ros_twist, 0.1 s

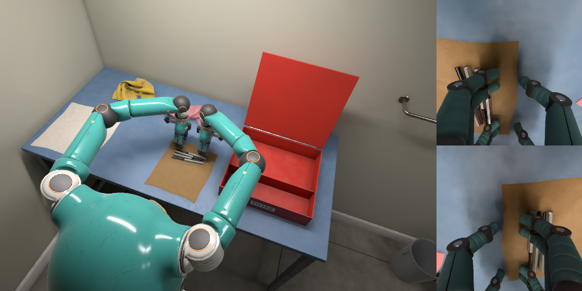R 569 -53 26, -5 0 -100, -100 -1 5, 29, tips 0 -24 145, 12 23 147, -12 23 147. L 568 65 26, -5 -1 -100, 100 0 -5, 30, tips 0 25 146, 12 -23 146, -12 -23 147. Base. Camera -148 -302 1053, 59 16 -79, 35 -94 7

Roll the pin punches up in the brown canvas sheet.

right_twist: {linear: {x: 0.000, y: -0.001, z: -0.035}, angular: {x: 0.00, y: 0.00, z: -0.04}}
right_gripper: {position: 0.030}
right_thumb: {thumb_x: 0.000, thumb_y: 0.000, thumb_z: 0.000}
right_index: {index_x: 0.000, index_y: 0.000, index_z: 0.000}
right_middle: {middle_x: 0.000, middle_y: 0.000, middle_z: 0.000}
left_twist: {linear: {x: 0.001, y: -0.002, z: -0.033}, angular: {x: 0.00, y: 0.00, z: 0.00}}
left_gripper: {position: 0.031}
left_thumb: {thumb_x: 0.000, thumb_y: 0.000, thumb_z: 0.000}
left_index: {index_x: 0.000, index_y: 0.000, index_z: 0.000}
left_middle: {middle_x: 0.000, middle_y: 0.000, middle_z: 0.000}
cmd_vel: {linear: {x: 0.000, y: 0.000}, angular: {z: 0.00}}
